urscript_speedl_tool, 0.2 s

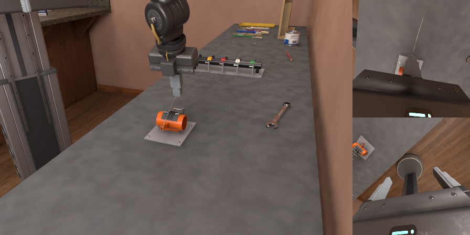R -317 42 499, 0 100 0, -75 0 -66, 110. L -1 271 685, 9 96 27, 94 0 -33, 0. Camera 354, -1 45 89, 100 2 0

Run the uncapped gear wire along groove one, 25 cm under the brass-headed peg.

speedl(in_tool([0.000, 0.000, 0.000, 0.00, 0.00, 0.00]), a=5) # right
rq_move(0) # right
speedl(in_tool([0.001, 0.000, 0.000, 0.00, 0.00, 0.00]), a=5) # left
rq_move(255) # left
